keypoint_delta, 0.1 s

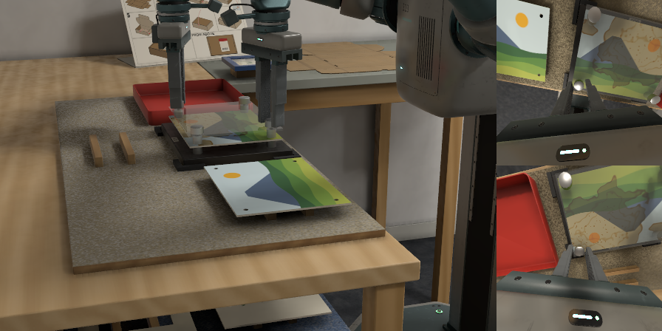R -152 366 1568, 0 100 0, -7 0 -100, 32. L 39 365 1408, 0 100 0, -57 0 82, 32. Base. Camera 452, 0 31 95, 100 1 0

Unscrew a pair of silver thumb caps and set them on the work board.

R500500500531500487470500512 L500501500532500509469500491 B500500500
